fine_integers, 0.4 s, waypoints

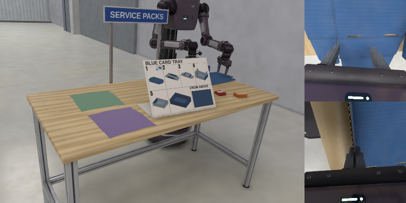R 370 -118 41, 9 0 -100, 100 4 9, 2. L 519 95 49, -16 11 -98, -99 2 16, 70. Base. Camera 1780 -1538 533, -75 55 -37, 57 82 7
37034,-11777,4073,21348,22203,967,219,51899,9458,4904,21538,-22109,-2947,6990,0,0,0

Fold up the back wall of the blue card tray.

37014,-11771,4041,21338,22207,988,0,52581,13184,5227,20765,-21937,-3875,6990,10,0,3
